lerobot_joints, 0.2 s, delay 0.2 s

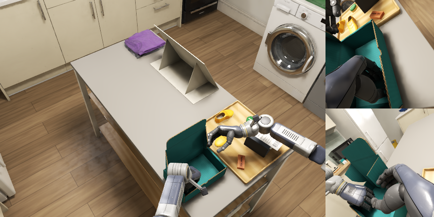R joints 56 43 -75 71 117 -55 -6, 536 -105 143, -21 93 -31, 97 22 0, 33, tips 15 22 124, 21 69 125, 4 70 125, -13 72 122, -27 74 109. L joints 28 70 -102 74 88 -51 -33, 495 52 20, -4 19 -98, -23 95 19, 24, tips 15 -27 124, 21 -65 125, 4 -67 125, -12 -67 122, -27 -69 109. Torso joints 603. Base. Camera 162 429 1111, 53 -38 -76, -59 -81 0
{"right_j1.pos": 56.4, "right_j2.pos": 43.2, "right_j3.pos": -74.7, "right_j4.pos": 70.6, "right_j5.pos": 117.0, "right_j6.pos": -55.2, "right_j7.pos": -6.4, "right_grip.pos": 35, "right_thumb_x.pos": 14.9, "right_thumb_y.pos": 21.6, "right_thumb_z.pos": 124.1, "right_index_x.pos": 20.8, "right_index_y.pos": 69.5, "right_index_z.pos": 124.7, "right_middle_x.pos": 3.9, "right_middle_y.pos": 70.4, "right_middle_z.pos": 124.8, "right_ring_x.pos": -12.7, "right_ring_y.pos": 72.5, "right_ring_z.pos": 121.6, "right_little_x.pos": -27.2, "right_little_y.pos": 73.8, "right_little_z.pos": 108.9, "left_j1.pos": 27.9, "left_j2.pos": 70.3, "left_j3.pos": -102.2, "left_j4.pos": 73.9, "left_j5.pos": 87.9, "left_j6.pos": -50.5, "left_j7.pos": -32.9, "left_grip.pos": 25, "left_thumb_x.pos": 14.7, "left_thumb_y.pos": -27.1, "left_thumb_z.pos": 124.4, "left_index_x.pos": 21.2, "left_index_y.pos": -64.7, "left_index_z.pos": 124.9, "left_middle_x.pos": 4.2, "left_middle_y.pos": -66.6, "left_middle_z.pos": 125.3, "left_ring_x.pos": -12.2, "left_ring_y.pos": -67.1, "left_ring_z.pos": 121.5, "left_little_x.pos": -27.1, "left_little_y.pos": -69.0, "left_little_z.pos": 109.3, "t1.pos": 602.5, "forward.pos": 0.0, "left.pos": 0.0, "turn_left.pos": 0.0}

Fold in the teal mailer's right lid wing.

{"right_j1.pos": 55.9, "right_j2.pos": 43.2, "right_j3.pos": -74.5, "right_j4.pos": 70.1, "right_j5.pos": 117.0, "right_j6.pos": -55.1, "right_j7.pos": -6.4, "right_grip.pos": 36, "right_thumb_x.pos": 15.0, "right_thumb_y.pos": 21.5, "right_thumb_z.pos": 124.1, "right_index_x.pos": 20.8, "right_index_y.pos": 71.5, "right_index_z.pos": 124.7, "right_middle_x.pos": 4.1, "right_middle_y.pos": 72.1, "right_middle_z.pos": 125.0, "right_ring_x.pos": -12.7, "right_ring_y.pos": 72.5, "right_ring_z.pos": 121.6, "right_little_x.pos": -27.2, "right_little_y.pos": 74.0, "right_little_z.pos": 108.9, "left_j1.pos": 27.2, "left_j2.pos": 69.5, "left_j3.pos": -103.1, "left_j4.pos": 72.5, "left_j5.pos": 87.4, "left_j6.pos": -50.3, "left_j7.pos": -33.0, "left_grip.pos": 39, "left_thumb_x.pos": 15.1, "left_thumb_y.pos": -27.8, "left_thumb_z.pos": 123.9, "left_index_x.pos": 22.2, "left_index_y.pos": -88.4, "left_index_z.pos": 127.0, "left_middle_x.pos": 3.8, "left_middle_y.pos": -72.1, "left_middle_z.pos": 128.2, "left_ring_x.pos": -12.3, "left_ring_y.pos": -67.0, "left_ring_z.pos": 121.5, "left_little_x.pos": -27.1, "left_little_y.pos": -69.4, "left_little_z.pos": 109.3, "t1.pos": 602.3, "forward.pos": 0.0, "left.pos": 0.1, "turn_left.pos": 0.0}
